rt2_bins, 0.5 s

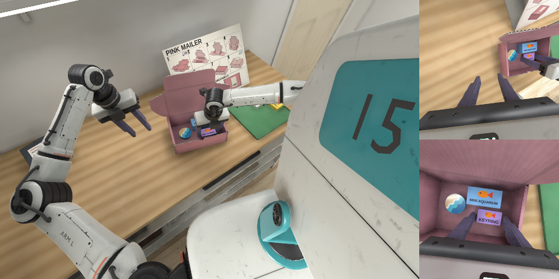R 548 -14 26, 20 1 -98, 2 -100 0, 81. L 531 253 161, 0 -26 -97, 3 -97 26, 50. Base. Camera 65 147 744, 52 -18 -84, -28 -96 3

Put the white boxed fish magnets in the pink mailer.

0 131 100 190 127 126 124 94 128 128 128 128 128 128 155 128 128 128
